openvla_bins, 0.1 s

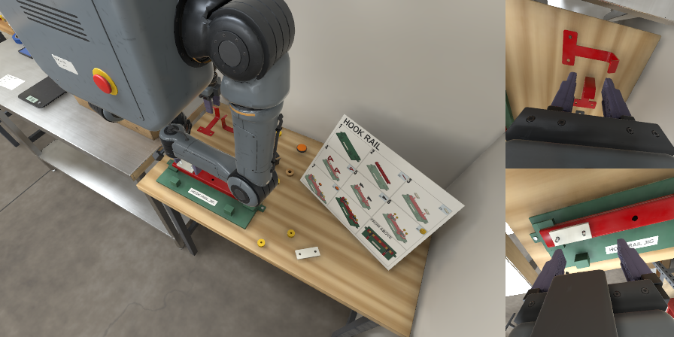R -236 -14 1031, 1 58 81, 84 44 -32, 86. L -165 -258 1181, 1 59 81, 47 -72 51, 42. Base. Camera 917, -1 -59 -81

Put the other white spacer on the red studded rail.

137 140 117 128 132 134 233 128 128 128 128 128 128 115 128 128 128
